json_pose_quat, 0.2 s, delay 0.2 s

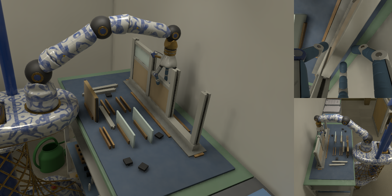R 642 -129 202, 0 1 -100, 100 -3 0, 50, tips 0 -42 146, 23 14 146, -25 15 146. Base. Camera -43 -1129 818, 43 74 -51, 89 -46 9
{"arm": {"position": [0.642, -0.129, 0.202], "rotation": [0.004, -0.719, -0.695, -0.005], "gripper": 0.050, "thumb": [0.000, -0.042, 0.146], "index": [0.023, 0.014, 0.146], "middle": [-0.025, 0.015, 0.146]}, "base": [0.000, 0.000, 0.000]}

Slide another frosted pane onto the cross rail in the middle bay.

{"arm": {"position": [0.641, -0.129, 0.234], "gripper": 0.042, "thumb": [0.000, -0.032, 0.147], "index": [0.024, 0.014, 0.147], "middle": [-0.021, 0.012, 0.146]}}
